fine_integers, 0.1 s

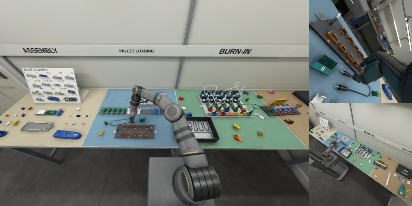R 441 320 55, 3 26 -97, -99 15 1, 10, tips 13 23 104, 13 55 105, 5 37 63. Base. Head 0 48. Camera 19 159 698, 67 0 -74, 0 -100 0
44058,31967,5526,-19164,22248,2591,999,1275,2336,10441,1271,5511,10497,535,3681,6263,0,0,0,0,8392

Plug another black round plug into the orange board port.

44203,32642,2490,-19158,22235,2565,1020,1223,2308,10474,1257,5529,10546,531,3666,6292,0,13,0,-6,8393
